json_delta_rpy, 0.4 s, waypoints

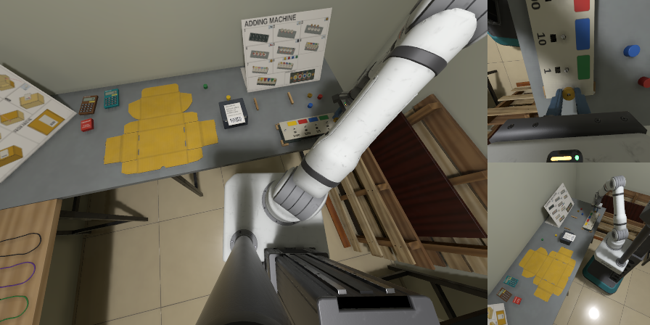R 443 -300 52, 0 1 -100, 98 19 0, 23. Base. Camera -20 149 695, 36 -1 -93, -1 -100 0

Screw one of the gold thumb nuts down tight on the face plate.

{"arm": {"position": {"x": 0.1, "y": 0.0, "z": 0.8}, "rotation": {"roll": -0.3, "pitch": 0.4, "yaw": -48.5}, "grip": 0.00}}
